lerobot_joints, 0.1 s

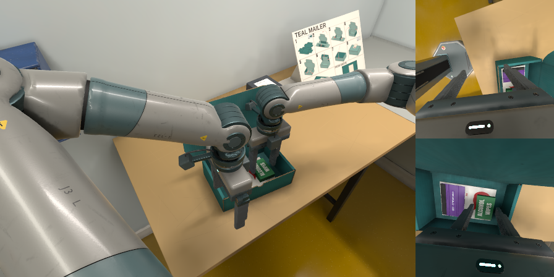R joints 80 23 -90 103 -100 88 -103, 569 -55 50, 0 0 -100, 5 -100 0, 65. L joints 116 30 -120 132 -84 63 7, 437 126 138, 0 0 -100, 100 5 0, 112. Torso joints 739. Base. Camera 141 252 692, 68 -20 -71, -34 -94 -6
{"right_j1.pos": 80.4, "right_j2.pos": 23.3, "right_j3.pos": -89.9, "right_j4.pos": 102.7, "right_j5.pos": -99.7, "right_j6.pos": 88.5, "right_j7.pos": -103.3, "right_grip.pos": 51, "left_j1.pos": 115.9, "left_j2.pos": 30.0, "left_j3.pos": -120.4, "left_j4.pos": 132.3, "left_j5.pos": -83.8, "left_j6.pos": 63.1, "left_j7.pos": 7.4, "left_grip.pos": 88, "t1.pos": 739.3, "forward.pos": 0.0, "left.pos": 0.0, "turn_left.pos": 0.0}

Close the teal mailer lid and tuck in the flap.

{"right_j1.pos": 83.7, "right_j2.pos": 23.4, "right_j3.pos": -87.7, "right_j4.pos": 103.8, "right_j5.pos": -95.8, "right_j6.pos": 91.4, "right_j7.pos": -102.6, "right_grip.pos": 51, "left_j1.pos": 115.9, "left_j2.pos": 30.0, "left_j3.pos": -120.4, "left_j4.pos": 132.3, "left_j5.pos": -83.8, "left_j6.pos": 63.1, "left_j7.pos": 7.4, "left_grip.pos": 88, "t1.pos": 739.2, "forward.pos": 0.0, "left.pos": 0.0, "turn_left.pos": 0.0}
